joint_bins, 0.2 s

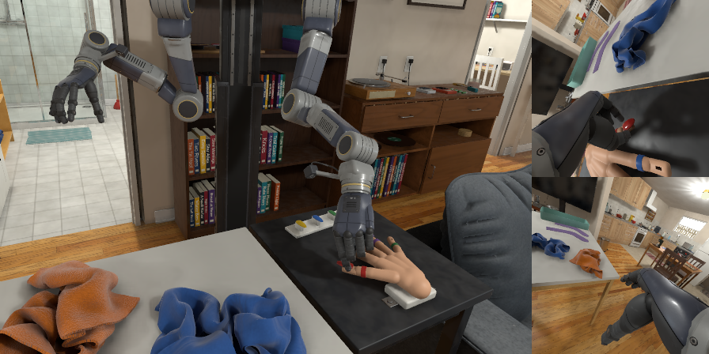R joints 17 -10 76 121 65 -98 -40, 227 -432 232, 36 15 -92, 87 -42 27, 96, tips 15 -12 123, 21 106 124, 4 106 125, -13 107 122, -28 104 102. L joints -23 33 37 56 1 -46 -54, 633 146 47, 16 19 -97, -84 54 -4, 9, tips 15 -30 125, 15 -64 126, 6 -43 74, -9 -40 66, -21 -39 59. Torso joints 662. Base. Camera 1216 -168 510, -89 19 -41, 18 98 6

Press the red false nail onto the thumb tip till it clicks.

128 128 128 128 128 128 128 255 128 128 128 128 128 128 128 128 128 128 128 128 128 128 128 127 127 127 132 129 127 127 1 128 126 128 128 130 128 128 128 128 128 128 128 128 128 128 128 128 128 128
